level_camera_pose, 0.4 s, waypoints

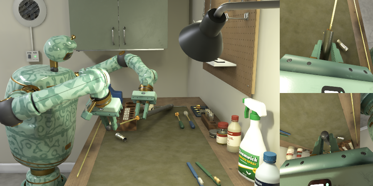R -108 332 1029, 17 87 46, -94 0 33, 19. L -2 384 1328, -19 78 -60, -95 1 32, 28. Base. Camera 1397, 0 20 98, 100 1 0
R473583507517587546406500533019 L499596582481578440405501532028 B500500500

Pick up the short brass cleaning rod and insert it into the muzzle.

R473584508517587547406501533000 L499595582481578440405501532000
